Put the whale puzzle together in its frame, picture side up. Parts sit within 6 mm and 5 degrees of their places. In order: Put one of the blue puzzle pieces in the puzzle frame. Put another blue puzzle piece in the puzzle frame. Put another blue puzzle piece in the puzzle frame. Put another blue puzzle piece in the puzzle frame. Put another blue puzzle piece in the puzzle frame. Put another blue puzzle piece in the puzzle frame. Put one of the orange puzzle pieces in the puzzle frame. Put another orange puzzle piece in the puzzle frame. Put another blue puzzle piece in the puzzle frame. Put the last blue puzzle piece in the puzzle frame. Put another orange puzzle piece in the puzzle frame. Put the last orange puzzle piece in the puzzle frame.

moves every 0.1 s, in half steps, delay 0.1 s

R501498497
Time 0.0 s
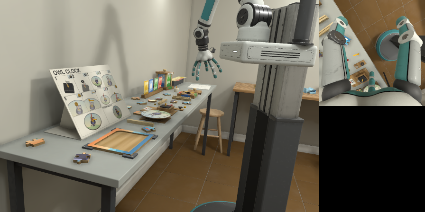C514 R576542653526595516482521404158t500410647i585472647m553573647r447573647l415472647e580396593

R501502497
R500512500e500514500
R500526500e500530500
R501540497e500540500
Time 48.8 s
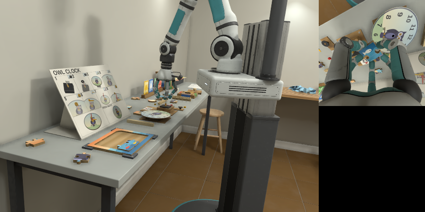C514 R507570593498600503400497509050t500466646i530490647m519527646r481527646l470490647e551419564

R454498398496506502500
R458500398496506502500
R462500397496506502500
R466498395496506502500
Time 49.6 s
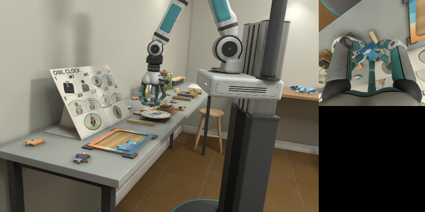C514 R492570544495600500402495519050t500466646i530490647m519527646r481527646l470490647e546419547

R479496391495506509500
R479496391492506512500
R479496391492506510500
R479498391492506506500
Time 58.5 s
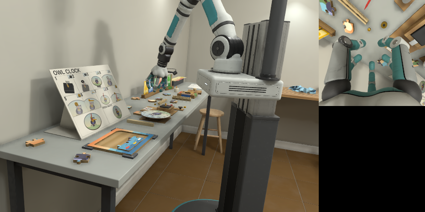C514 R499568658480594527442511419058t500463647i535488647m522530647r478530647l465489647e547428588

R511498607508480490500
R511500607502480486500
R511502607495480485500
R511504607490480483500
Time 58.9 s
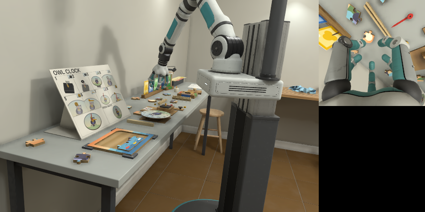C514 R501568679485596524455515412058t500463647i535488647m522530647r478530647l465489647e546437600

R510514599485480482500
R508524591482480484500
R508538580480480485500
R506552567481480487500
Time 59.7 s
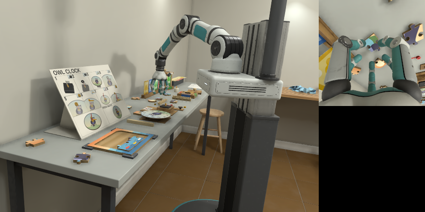C514 R503587706500600499487499401058t500463647i535488647m522530647r478530647l465489647e541476625

R501522502502490499500
R502512499
R502506499
R502500499501500502500
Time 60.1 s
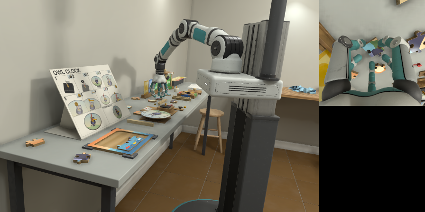C514 R504591707501600500491500400058t500463647i535488647m522530647r478530647l465489647e540479625

hold
R502498499
hold
hold
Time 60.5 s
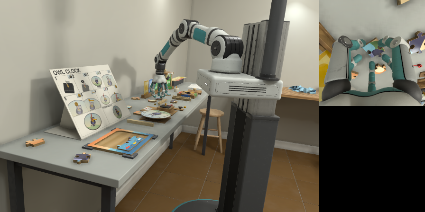C514 R504591707500600500491500400058t500463647i535488647m522530647r478530647l465489647e541479626

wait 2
R501496497
R502496495
hold
R500498496
hold
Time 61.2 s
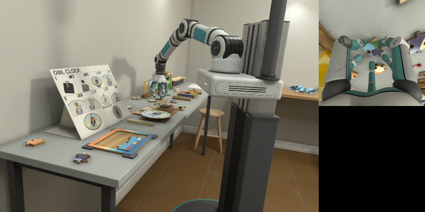C514 R504591707500600500491500400058t500463647i535488647m522530647r478530647l465489647e541478625

hold
R507502497500502500500
R510508493500504500500
R510514493500504500500
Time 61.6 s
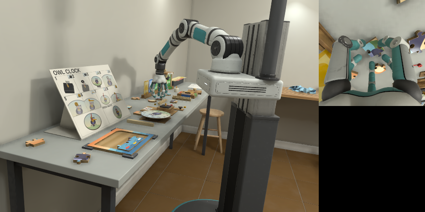C514 R504592706500600500490500401058t500463647i535488647m522530647r478530647l465489647e541478625

R507514497
R504512498
R502508499
hold
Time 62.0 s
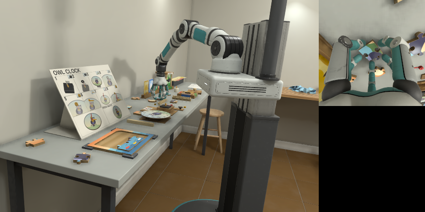C514 R505595706500600500489500401058t500463647i535488647m522530647r478530647l465489647e541480626

hold
R501498497
hold
Rt500502500i498501500m499498500r501499500l502501500
Rt500505500i495502500m497496500r503496500l505502500
Ri495502500m497496500
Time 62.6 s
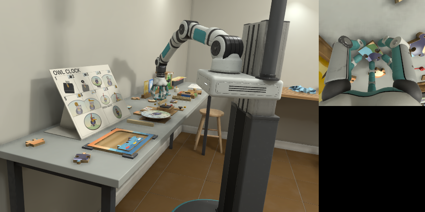C514 R505595706500600500489500401055t500465647i534489647m521528647r479529647l466489647e541480626

Rt500505500i495502500m497496500r503496500l505501500
Rt500500499i495502500m500499500r501498500l505501500
Ri494502500r500500499l505501500
Rt500504498i496501498m497496498r502496498l504501498
Rt500504499l503501498
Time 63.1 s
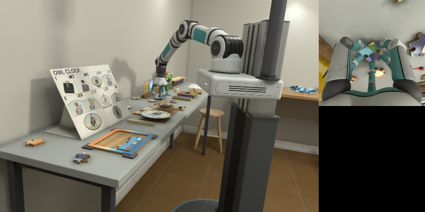C514 R505595706500600500489500401051t500466646i530490648m520527647r481527646l470490647e541480626

Rt500504500
hold
hold
hold
R501478497500510500500
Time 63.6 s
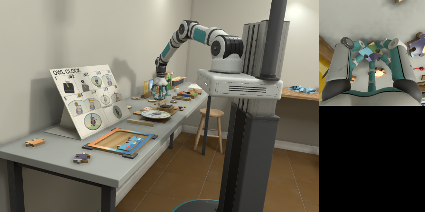C514 R505595706500600500488500401049t500467647i530490647m519527647r481527646l470490647e541480626

R499454494500520500500
R498428481503530503500
R496414467509536505500
R494412448512536508500
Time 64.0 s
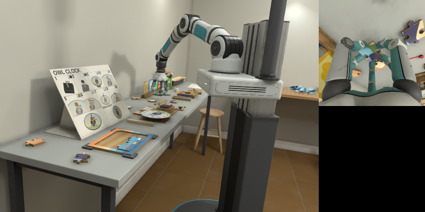C514 R504579701498600504465503406049t500467647i530490647m519527647r481527646l470490647e542466621

R490422430516536510500m499496499r501497500
R488444415518536516500
R488464405520534520500
R486482397516534521500
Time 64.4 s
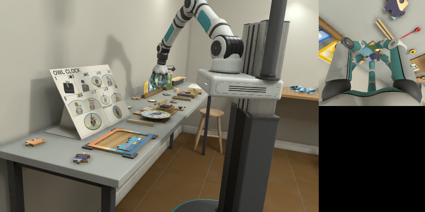C514 R501569683488597520441510420049t500467647i530490647m519526647r481527647l470491647e545442605

R486490392512536521500
R485496390505536520500
R484498391497536519500
R482498392492536517500
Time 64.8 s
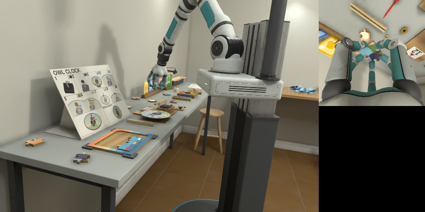C514 R498568663482594527423503436049t500467647i530490647m519526647r481527647l470491647e546431591

R482500392486534513500
R482500392483534512500
R483500394483536510500
R484500391483536510500
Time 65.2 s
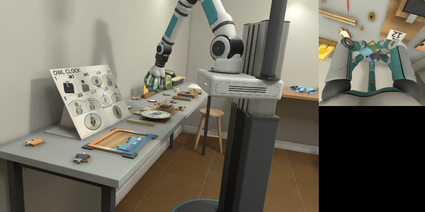C514 R493568639480595523409490459049t500467647i530490647m519526647r481527647l470491647e546426581

R482500392483534510500
R483500394482536508500
R483500394482536508500
R481500395484536507500
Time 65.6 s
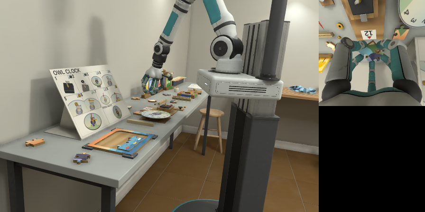C514 R489568613478596516403480490049t500467647i530490647m519526647r481527647l470491647e546422571

R481498395483536506500
R482498392481536506500
R482500392481536506500
R483500394483536506500
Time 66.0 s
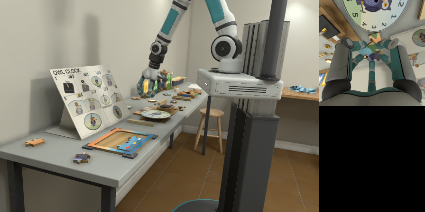C514 R485568593478597511404477516049t500467647i530490647m519526647r481527647l470491647e546420563

R481498395483536506500
R480498393483536506500
R480498393483536506500
R482498392482536504500
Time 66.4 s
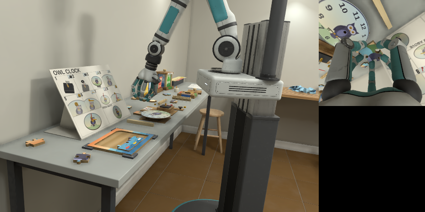C514 R481568569477597506413476544049t500467647i530490647m519526647r481527647l470491647e545419555

R482498392481536502500
R480498393481536502500
R480498393481536502500
R480498393481536502500
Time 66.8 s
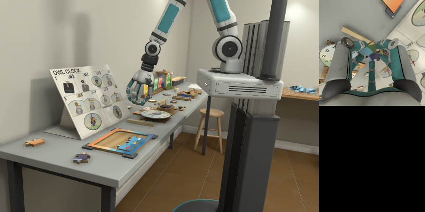C514 R477568543476597499431483571049t500467647i530490647m519526647r481527647l470491647e544419547

R481498395480536500500
R483498394480536500500
R482498392480536500500
R480498393482536499500
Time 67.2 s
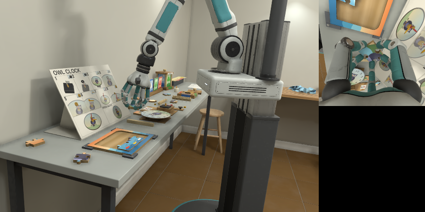C514 R473568523475597494450492586049t500467647i530490647m519526647r481527647l470491647e541421539

R480498393483536497500
R480498393485536491500
R481500395487536486500
R481510395492538482500
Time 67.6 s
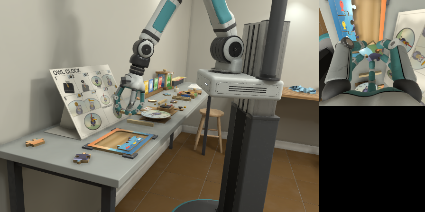C514 R469568499479597491476504597049t500467647i530490647m519526647r481527647l470491647e536425530

R481522399498538477500
R483540413502538475500
R486556431505538478500
R492562453505538482500
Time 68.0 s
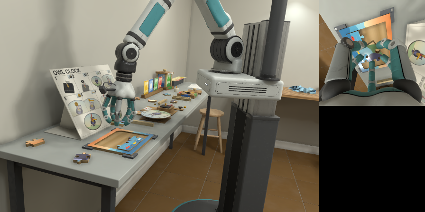C514 R465577480494600497505503600049t500467647i530490647m519526647r481527647l470491647e525437517

R496558471503538488500
R499544487502532495500
R500532496502526499500
R502520499500516500500
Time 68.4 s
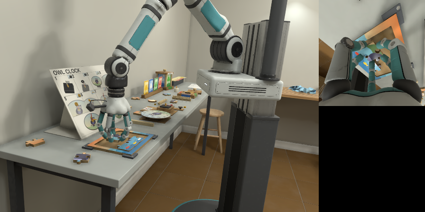C514 R465588476500600500530500595049t500467647i530490647m519526647r481527647l470491647e518446511

R503512501498506501500
R501506502
hold
Ri497500500m499497500r502497499l504500499
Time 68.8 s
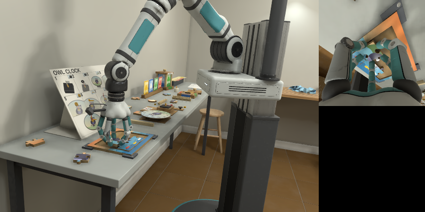C514 R465590476500600500532500595049t500467647i530490647m519526647r481527647l470491647e518447510

hold
hold
hold
hold
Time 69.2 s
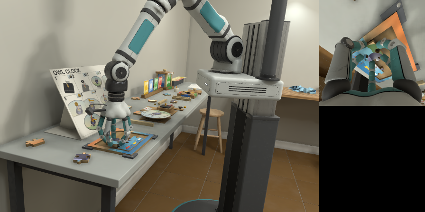C514 R465590476500600500532500595049t500467647i530490647m519526647r481527647l470490647e518447510

hold
hold
R502498504
hold
R502498504
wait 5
R502500504500502500500i496501498m499497499r500497499
R502502504
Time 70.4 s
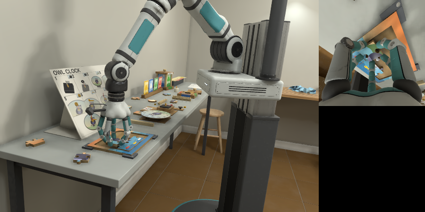C514 R465590476500600500533500594049t500467647i530490647m519526647r481526647l470490647e517447510

R503504503500502500500
hold
R503502501
R501500502
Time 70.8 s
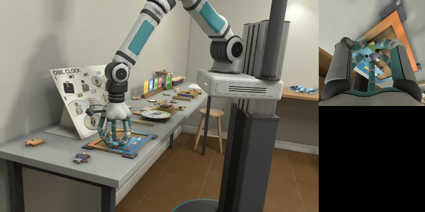C514 R465591476500600500534500594049t500467647i530490647m519526647r481526647l470490647e517447510

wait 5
Rt500502499i498500499m500498499r501499499l502500499
Rt500501500i499500500m500499500r500499500l501500500
Rt500499500i501500500m500501500r500501500l499500500
Rt500499500m501501500r499501500
Rt500499500i501500500m501501500r499501500l499499500
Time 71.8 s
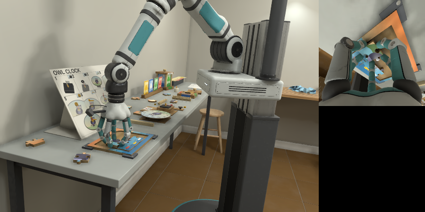C514 R465591476500600500534500594052t500465647i531490647m519527647r481527647l469490647e517448510

Rt500499500i501499500m501501500r499501500l498499500
Rt500498500i502499500m502502500r498502500l498499500
Rt500499500i503499500r499501500l498499500
hold
hold
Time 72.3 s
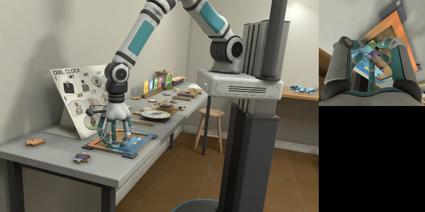C514 R465591476500600500534500594056t500464647i534489647m521529647r479529647l467489647e517448510

hold
Rt500501499m500499499
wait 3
Ri500500499
hold
hold
R503494501500482500500t500496500i503499500m502503500r498503500l496499500
R501490502500462500500t500493500i506498500m504506500r496505499l493498499
R499484498500446500500
